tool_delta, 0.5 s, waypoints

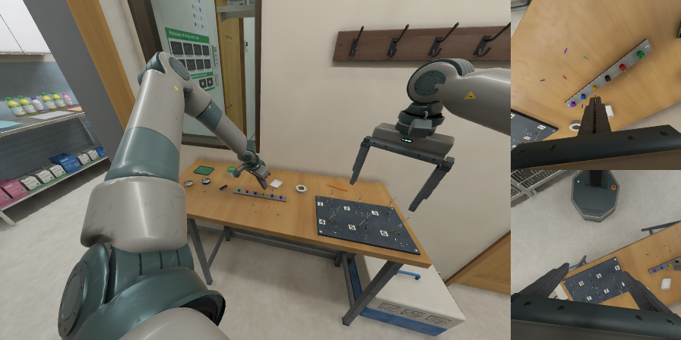R 332 295 345, 0 100 0, -68 0 74, 128. L 46 539 673, 31 91 29, -67 0 74, 2. Camera 609, 0 55 84, 100 0 0

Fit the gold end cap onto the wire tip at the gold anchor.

R500500500500500500500 L500500501500500500511
